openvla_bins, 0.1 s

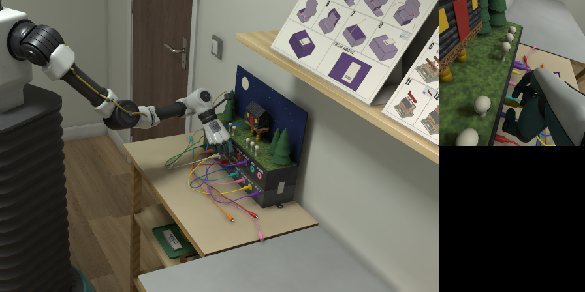R 34 27 2005, 27 78 57, 36 47 -81, 10, tips 16 30 106, 18 64 107, 7 44 68, -10 42 59, -22 41 54. Base. Camera 1067, 8 -88 -47

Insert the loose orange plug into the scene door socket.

127 125 125 128 128 128 22 128 128 128 128 128 128 128 128 129 128 128 128 128 128 128 128 128 128
